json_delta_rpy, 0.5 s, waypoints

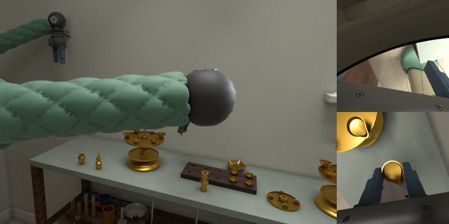R 862 -165 177, -8 27 -96, 95 31 0, 33. L 562 521 431, 0 0 -100, 0 -100 0, 110. Base. Camera 150 -852 500, 65 72 -24, 75 -66 6

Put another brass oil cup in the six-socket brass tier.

{"right": {"position": {"x": -26.6, "y": 62.2, "z": 28.0}, "rotation": {"roll": -0.1, "pitch": 0.0, "yaw": 39.0}, "grip": 0.00}, "left": {"position": {"x": -0.1, "y": 0.0, "z": 0.0}}, "base": {"forward": 0.0, "left": -0.1, "turn_left": 0.0}}
